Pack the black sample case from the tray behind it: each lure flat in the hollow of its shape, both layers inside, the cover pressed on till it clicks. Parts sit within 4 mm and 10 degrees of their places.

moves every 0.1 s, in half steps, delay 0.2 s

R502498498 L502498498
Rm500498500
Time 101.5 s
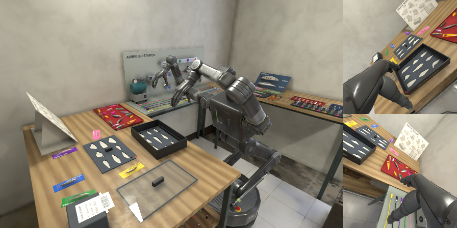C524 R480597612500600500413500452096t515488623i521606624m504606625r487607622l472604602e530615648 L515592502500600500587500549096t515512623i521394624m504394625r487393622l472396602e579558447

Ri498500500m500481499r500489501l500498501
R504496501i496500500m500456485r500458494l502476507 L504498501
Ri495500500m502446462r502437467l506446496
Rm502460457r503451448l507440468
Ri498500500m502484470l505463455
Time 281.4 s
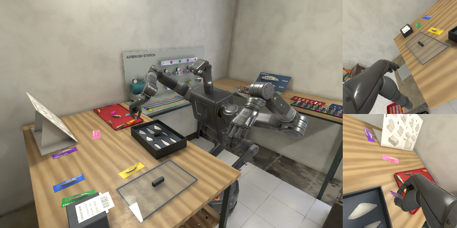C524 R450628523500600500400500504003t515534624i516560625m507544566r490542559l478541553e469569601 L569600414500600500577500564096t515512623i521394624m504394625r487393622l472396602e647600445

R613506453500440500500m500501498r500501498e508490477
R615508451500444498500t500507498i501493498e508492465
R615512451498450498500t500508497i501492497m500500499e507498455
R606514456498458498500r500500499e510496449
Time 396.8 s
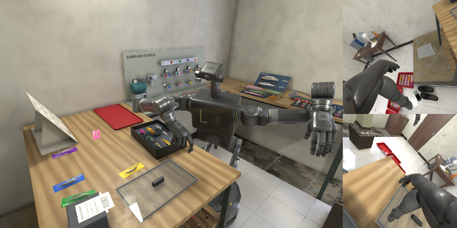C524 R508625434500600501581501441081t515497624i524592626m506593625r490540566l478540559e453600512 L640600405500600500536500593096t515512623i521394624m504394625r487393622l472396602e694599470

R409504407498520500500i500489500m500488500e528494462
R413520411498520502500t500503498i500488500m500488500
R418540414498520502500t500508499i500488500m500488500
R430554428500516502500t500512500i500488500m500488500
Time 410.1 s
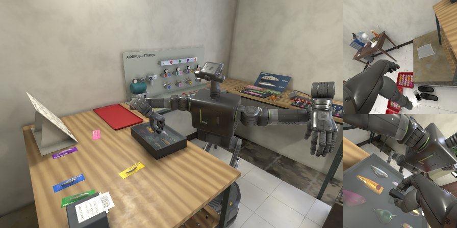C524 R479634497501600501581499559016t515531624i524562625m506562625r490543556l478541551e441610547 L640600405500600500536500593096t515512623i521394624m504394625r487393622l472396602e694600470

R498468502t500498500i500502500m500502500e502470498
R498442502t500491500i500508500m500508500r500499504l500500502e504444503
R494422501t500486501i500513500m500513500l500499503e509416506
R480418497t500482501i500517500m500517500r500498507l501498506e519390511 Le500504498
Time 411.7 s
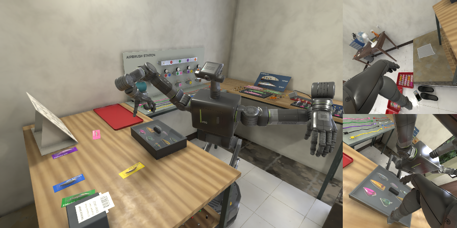C524 R462604492500600500580500559096t515487623i523606624m506606625r490540566l479540559e462557547 L640600405500600500536500593096t515512623i521394624m504394625r487393622l472396602e694600470

hold
hold
hold
hold
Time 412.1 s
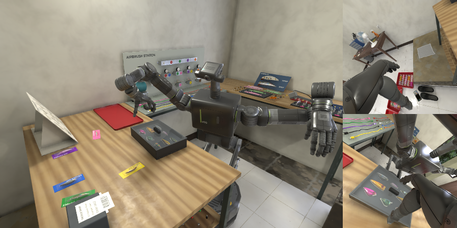C524 R462604492500600500580500559096t515488623i523606624m506606625r490540566l479540559e462557547 L640600405500600500536500593096t515512623i521394624m504394625r487393622l472396602e694600470

hold
hold
hold
hold
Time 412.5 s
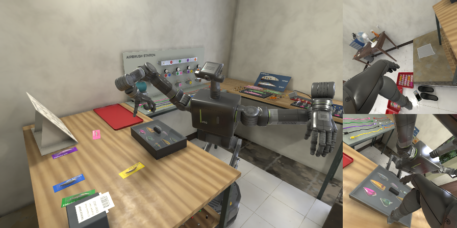C524 R462604492500600500580500559096t515488623i523606624m506606625r490540566l479540559e462557547 L640600405500600500536500593096t515512623i521394624m504394625r487393622l472396602e694600470

done
